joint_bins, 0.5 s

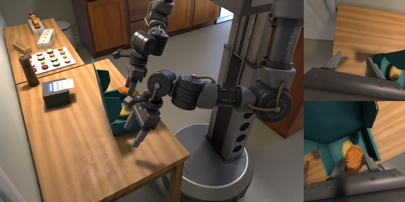R joints 18 8 -67 101 42 -92 35, 434 -37 101, 36 2 -93, -16 -98 -8, 56. L joints 5 17 -21 108 -23 -76 48, 501 210 115, 51 -1 -86, -2 -100 0, 76. Torso joints 858. Base. Camera 625 727 707, -27 -71 -65, -93 37 -2

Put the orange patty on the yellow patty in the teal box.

111 89 202 70 69 164 60 122 128 128 128 128 128 128 128 175 128 128 128 128
